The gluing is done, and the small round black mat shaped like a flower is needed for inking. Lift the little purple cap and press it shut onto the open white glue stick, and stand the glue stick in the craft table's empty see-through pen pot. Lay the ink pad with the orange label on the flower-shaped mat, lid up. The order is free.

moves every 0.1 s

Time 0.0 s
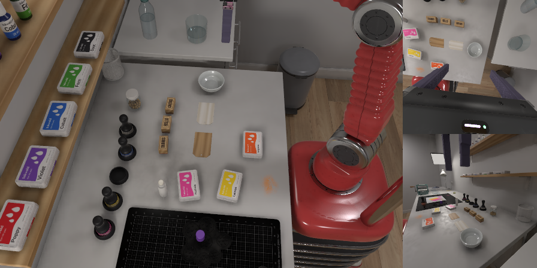C556 R519671456501600500510500600128

R500499500500500500460
R499501493499499501460
R498504483499496503460
R497509470498493506500
R495513459496490509460
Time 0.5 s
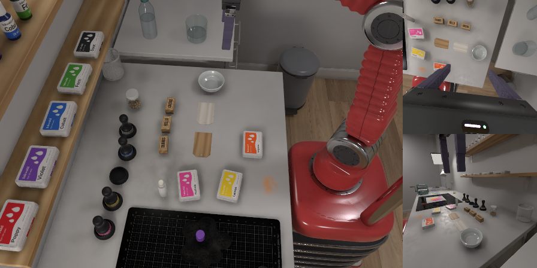C556 R518675447495600498503502600113

R495515452495489510460
R494516448495488511460
R494517446495488511460
R494517445494488511461
R494516445494488511500
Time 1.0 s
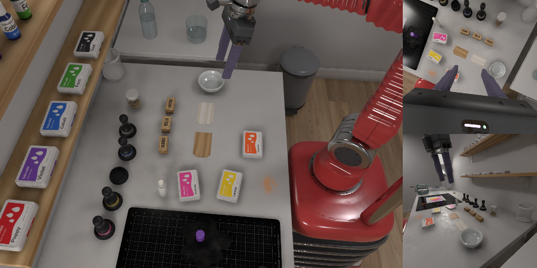C556 R515684420478597486480509598068

R494516445494487511500
R494516445494487511500
R494516445494487511500
R495515445494487511500
R495515444494487511500
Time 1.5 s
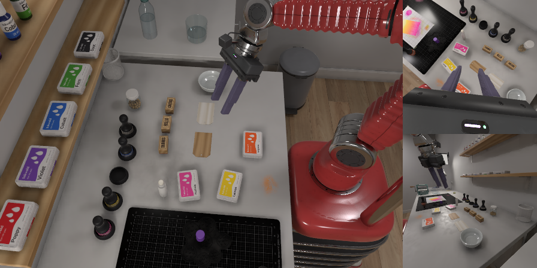C556 R512693392465589471457512589051

R494516444494488511500
R494516444494488511500
R495515445494487512500
R496515445494487512500
R496515445494487511500
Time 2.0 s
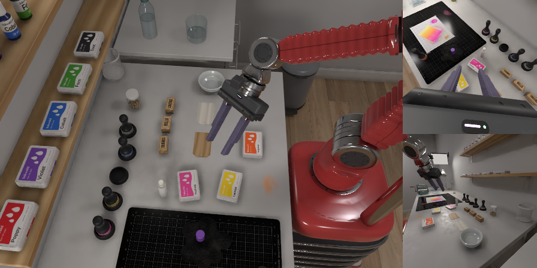C556 R510702363457578455436509576051

R495515444494487511500
R495514448494487512500
R496512453494487512500
R495513459495489511500
R494516463496491508500
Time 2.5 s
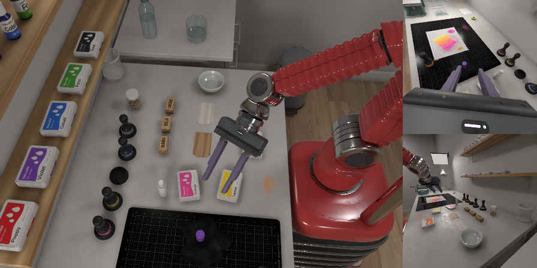C556 R508710338455566439420501560051

R492522465497494505500
R489527467
R490528474
R491523482
R494514491
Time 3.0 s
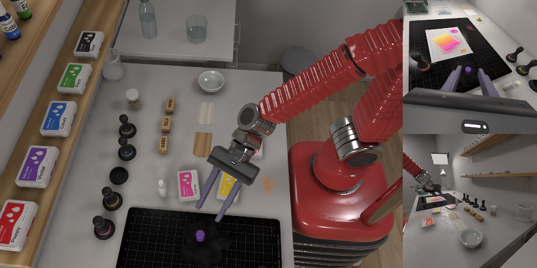C556 R503723325456564437418500557051

R497505496
hold
hold
hold
hold
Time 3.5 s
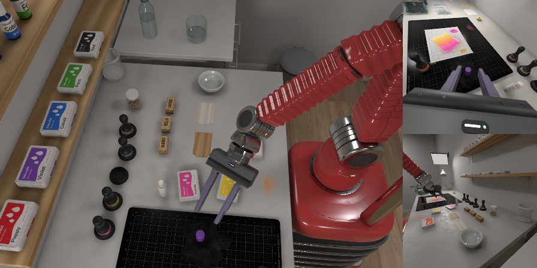C556 R503724325456563437418500557051

hold
R500498500
hold
R500498500
hold
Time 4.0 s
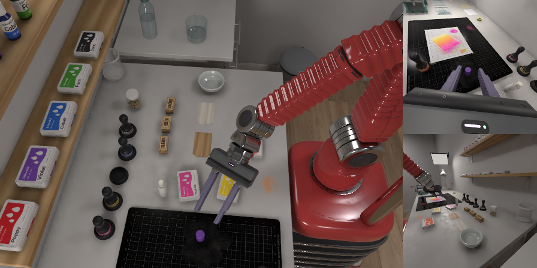C556 R503724325456563437418500557051

hold
R497507495
R495516489499500500500
R492522485
R492523486499501501500
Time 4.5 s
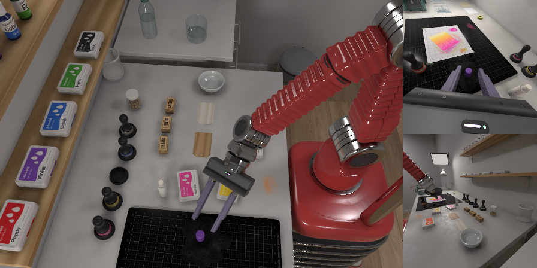C556 R501731320456563436418500557051

R492522487
R493520490
R494515492
R496511494
R498506496
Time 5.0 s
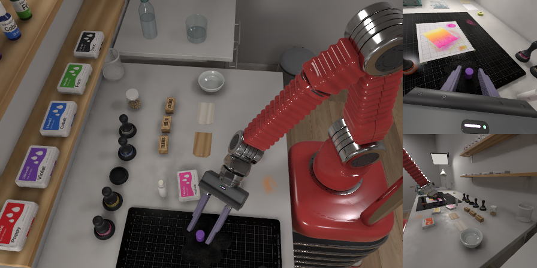C556 R498740316455562436418500558051

hold
hold
R500499500500500500460
R500499500500500500460
R500499500500500500460
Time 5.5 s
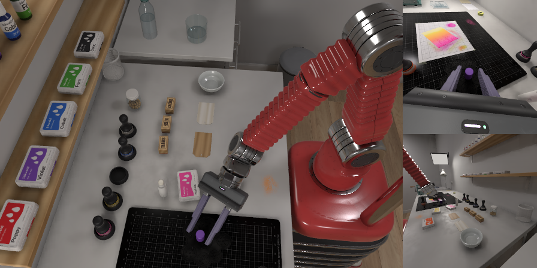C556 R497740315455562436418500558051

hold
hold
R501499500500500500460
R501499500500500500464
hold
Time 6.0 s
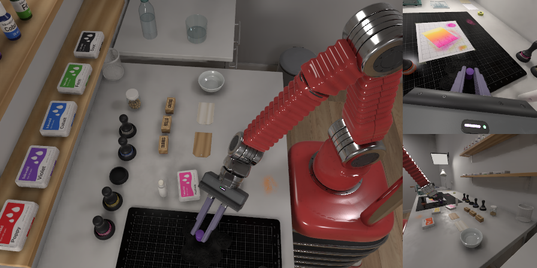C556 R498740315455562436418500558024

hold
hold
hold
hold
R500488500
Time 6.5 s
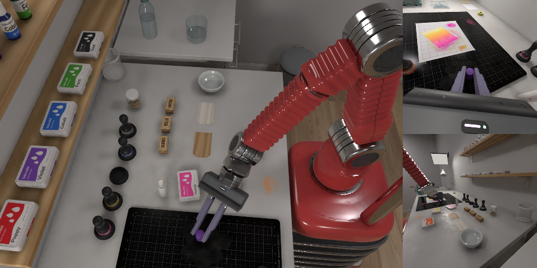C556 R498740315455562436418500558024

R500476500
R501463500
R500456501
R497450506500499500500
R491451513
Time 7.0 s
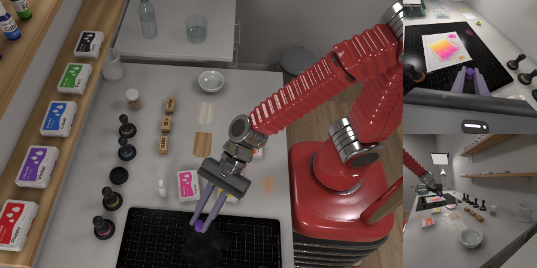C556 R496719317455562436418500557024

R482460524500500499500
R474473533500501499500
R468486539500502500500
R466494541
R465498542501502500500
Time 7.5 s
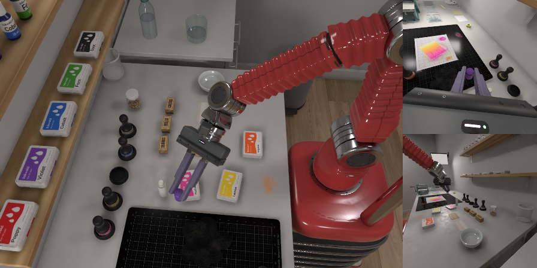C556 R482709335454562437419501559024

R466500542501502500500
R470508537500502501500
R476516530500502501500
R485520518
R493518508
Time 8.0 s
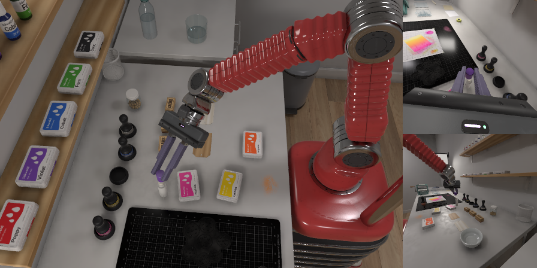C556 R470716350453563438420500560024

R498511502
hold
hold
hold
R500502500497500502500
